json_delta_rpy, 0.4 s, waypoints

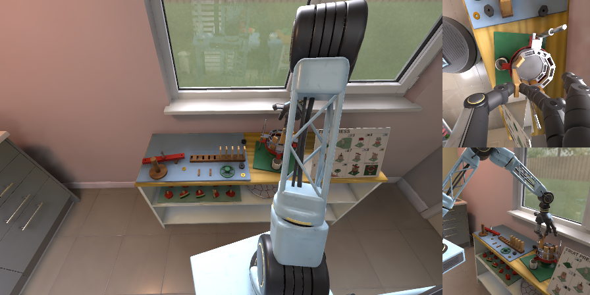R 637 -373 273, 4 -2 -100, 88 -47 5, 4, tips 0 -15 175, 30 98 175, 0 13 178, -30 98 176. Camera 17 181 919, 66 -19 -72, -28 -96 0

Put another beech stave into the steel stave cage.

{"arm": {"position": {"x": -1.1, "y": 1.3, "z": -20.7}, "rotation": {"roll": -0.5, "pitch": -1.7, "yaw": -0.2}, "grip": 0.00, "thumb": {"thumb_x": 0.0, "thumb_y": 12.5, "thumb_z": -5.9}, "index": {"index_x": 0.0, "index_y": 0.8, "index_z": -0.5}, "middle": {"middle_x": 0.0, "middle_y": -21.9, "middle_z": -9.9}, "ring": {"ring_x": 0.0, "ring_y": 0.3, "ring_z": -0.2}}}
